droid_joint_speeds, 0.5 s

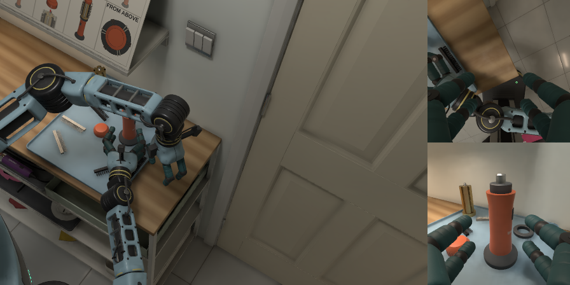R joints 47 0 -74 82 -10 -19 145, 502 265 89, 53 84 -9, 85 -53 0, 61, tips 19 -39 131, 19 39 131, -19 39 131, -19 -38 131. L joints 108 17 -89 72 -75 101 -33, 513 54 207, 0 0 -100, 0 -100 0, 56, tips 19 36 131, 19 -36 131, -19 -35 131, -19 36 131. Torso joints 589. Base. Camera 178 -460 1213, 40 42 -81, 84 -53 13

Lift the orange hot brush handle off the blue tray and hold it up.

[0.07, -0.28, 0.05, -0.47, 0.00, 0.18, -0.02, 0.52, 0.000, 0.012, 0.000, 0.000, -0.013, 0.000, 0.000, -0.013, 0.000, 0.000, 0.013, 0.000, 0.00, 0.00, 0.00, 0.00, 0.00, 0.00, 0.00, 0.50, 0.000, 0.000, 0.000, 0.000, 0.000, 0.000, 0.000, 0.000, 0.000, 0.000, 0.000, 0.000, 0.000, 0.000, 0.000, 0.000]
